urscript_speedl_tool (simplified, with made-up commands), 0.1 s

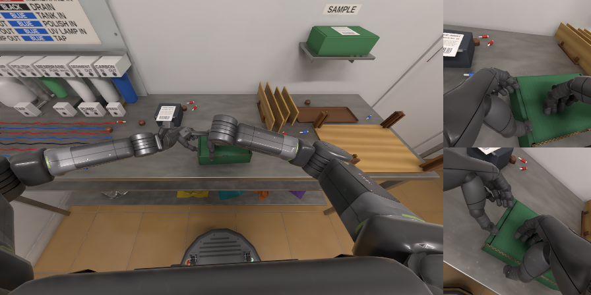R -42 489 354, -11 99 -12, -10 11 99, 55, tips 15 12 125, 21 81 125, 4 82 125, -13 82 121, -27 84 109. L -107 494 407, 72 69 6, 12 -5 -99, 65, tips 16 -6 124, 21 -86 125, 4 -87 126, -13 -88 122, -27 -90 109. Base. Head -3 50. Camera 576, 0 79 61, 100 0 0

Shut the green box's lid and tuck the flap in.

right: speedl(in_tool([-0.007, -0.009, -0.127, 0.00, -0.08, -0.09]), a=5)
right: rq_move(115)
right: set_thumb([0.000, 0.011, 0.000])
right: set_index([0.000, 0.000, 0.000])
right: set_middle([0.000, 0.000, 0.000])
right: set_ring([0.000, 0.000, 0.000])
right: set_little([0.000, 0.000, 0.000])
left: speedl(in_tool([0.052, -0.037, -0.165, -0.01, -0.12, 0.08]), a=5)
left: rq_move(124)
left: set_thumb([0.000, 0.000, 0.000])
left: set_index([0.000, 0.010, 0.001])
left: set_middle([0.003, 0.012, 0.002])
left: set_ring([0.000, 0.000, 0.000])
left: set_little([0.000, 0.000, 0.000])
set_base([0.000, 0.000, 0.00])
set_head([0.00, 0.00])
